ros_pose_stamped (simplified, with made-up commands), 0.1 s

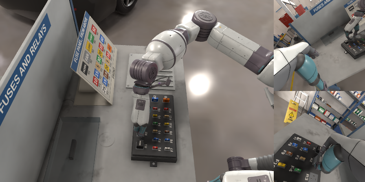R 727 -62 77, 1 3 -100, 16 99 3, 10, tips 22 37 153, 23 80 155, 9 55 79. L 501 247 288, 0 0 -100, -100 0 0, 119, tips 22 14 152, 30 -130 154, 6 -130 154. Camera 740 411 905, 1 -63 -77, -100 -4 1
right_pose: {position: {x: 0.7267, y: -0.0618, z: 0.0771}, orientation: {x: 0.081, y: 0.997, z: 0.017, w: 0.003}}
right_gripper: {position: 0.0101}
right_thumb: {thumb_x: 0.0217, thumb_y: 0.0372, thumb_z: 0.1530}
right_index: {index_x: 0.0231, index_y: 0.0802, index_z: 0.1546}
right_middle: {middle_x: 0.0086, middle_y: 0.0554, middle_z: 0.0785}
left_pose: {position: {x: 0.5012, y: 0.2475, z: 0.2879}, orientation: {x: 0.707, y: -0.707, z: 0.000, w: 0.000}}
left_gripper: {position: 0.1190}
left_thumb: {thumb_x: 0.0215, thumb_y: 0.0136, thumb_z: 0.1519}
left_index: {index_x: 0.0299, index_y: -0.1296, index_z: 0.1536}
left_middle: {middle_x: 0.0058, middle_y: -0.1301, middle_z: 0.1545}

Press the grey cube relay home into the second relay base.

right_pose: {position: {x: 0.7266, y: -0.0618, z: 0.0716}, orientation: {x: 0.082, y: 0.997, z: 0.017, w: 0.003}}
right_gripper: {position: 0.0000}
right_thumb: {thumb_x: 0.0227, thumb_y: 0.0520, thumb_z: 0.1491}
right_index: {index_x: 0.0252, index_y: 0.0655, index_z: 0.1507}
right_middle: {middle_x: 0.0086, middle_y: 0.0554, middle_z: 0.0784}
